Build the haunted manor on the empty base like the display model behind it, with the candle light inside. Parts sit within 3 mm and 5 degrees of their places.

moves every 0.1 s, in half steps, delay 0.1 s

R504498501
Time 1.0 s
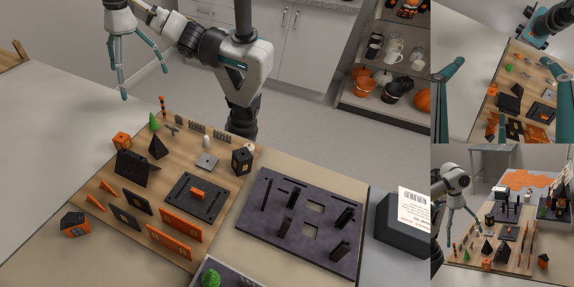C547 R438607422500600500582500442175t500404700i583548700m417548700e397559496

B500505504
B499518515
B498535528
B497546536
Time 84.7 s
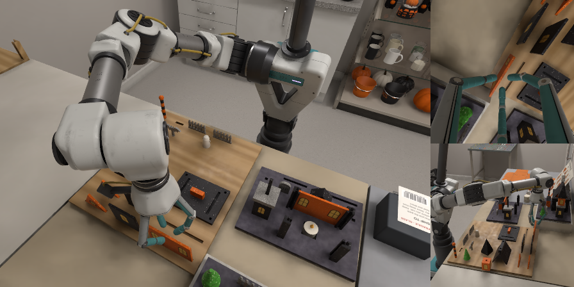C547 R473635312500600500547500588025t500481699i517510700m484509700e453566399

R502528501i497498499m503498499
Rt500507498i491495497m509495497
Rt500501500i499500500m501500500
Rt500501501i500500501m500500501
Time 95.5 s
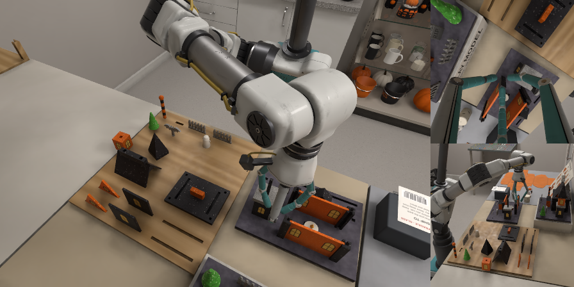C547 R529624320499600498544502590025t500481699i517510700m484509699e474552392

R372496533
R372498533
R370500533
R372500533502502501500
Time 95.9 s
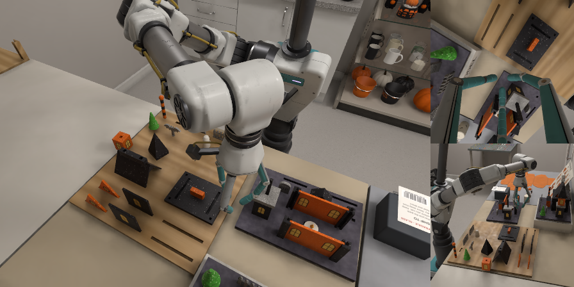C547 R507623325500600498545502589025t500481699i517510700m484509699e460553402

R372502533
R372504533e441524559
R372506533500502500500e445524558
R372508533500502500500e450524554
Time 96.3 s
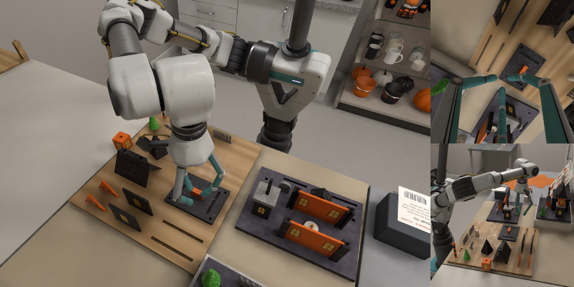C547 R487623329500600499545501589025t500481699i517510700m484509699e449556412

R374510532e452528554
R377518534e455532549
R382526532502502501500e460534543
R406534526
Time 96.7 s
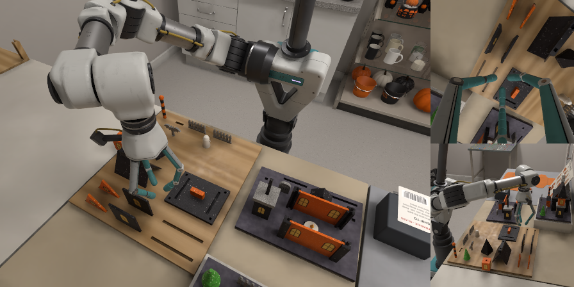C547 R466625334500600499546501589025t500481699i517510700m484509699e440560422

R434536517
R465528509
hold
hold
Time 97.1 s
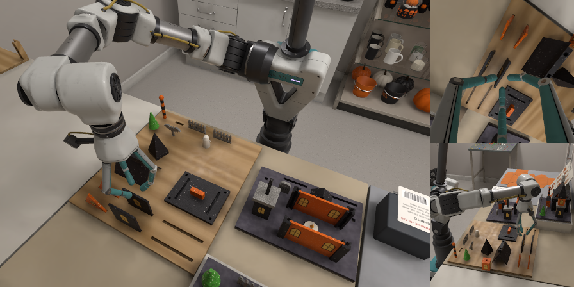C547 R449632338500600500547500588025t500481699i517510700m484509699e436565427

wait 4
R504496501
hold
hold
R504514501500500498500
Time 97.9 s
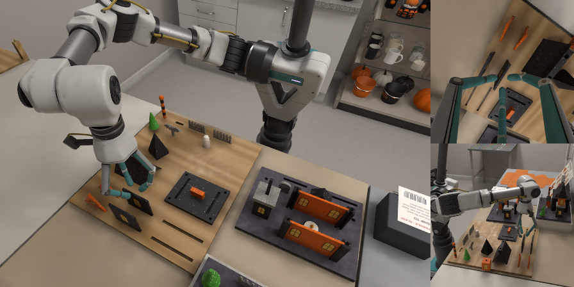C547 R449632339500600500547500588025t500481699i517510700m484509699e435565427

R504532501t500502500i497498500m501499500
R502544501t500505500i495497500m503498500
R502542501
R502528501t500504500m503498501
